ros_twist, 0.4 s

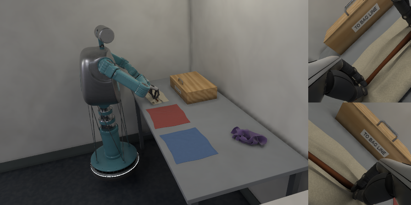R 431 -88 28, -2 0 -100, 100 1 -2, 0, tips 13 44 124, 22 50 126, 4 54 124. L 404 102 27, -1 0 -100, -100 -2 1, 0, tips 16 -45 124, 22 -57 125, 4 -54 123. Base. Camera -16 -2028 963, 20 87 -44, 96 -26 -8

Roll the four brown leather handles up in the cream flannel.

right_twist: {linear: {x: 0.001, y: 0.001, z: 0.025}, angular: {x: 0.00, y: 0.00, z: 0.00}}
right_gripper: {position: 0.000}
right_thumb: {thumb_x: 0.000, thumb_y: 0.000, thumb_z: 0.000}
right_index: {index_x: 0.000, index_y: 0.000, index_z: 0.000}
right_middle: {middle_x: 0.000, middle_y: 0.000, middle_z: 0.000}
left_twist: {linear: {x: 0.001, y: 0.001, z: 0.026}, angular: {x: 0.00, y: 0.00, z: 0.00}}
left_gripper: {position: 0.000}
left_thumb: {thumb_x: 0.000, thumb_y: 0.000, thumb_z: 0.000}
left_index: {index_x: 0.000, index_y: 0.000, index_z: 0.000}
left_middle: {middle_x: 0.000, middle_y: 0.000, middle_z: 0.000}
cmd_vel: {linear: {x: 0.000, y: 0.000}, angular: {z: 0.000}}
